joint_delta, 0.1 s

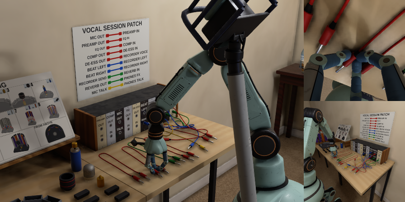R joints -37 11 121 -11 39 132, 302 233 14, 0 0 -100, 4 -100 0, 7, tips 0 -15 145, 8 7 144, -3 7 142. Torso joints 131. Base. Camera -597 1187 782, 65 -68 -33, -72 -69 0

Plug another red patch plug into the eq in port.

R500500500499501501513t500528482i475480476m516480482
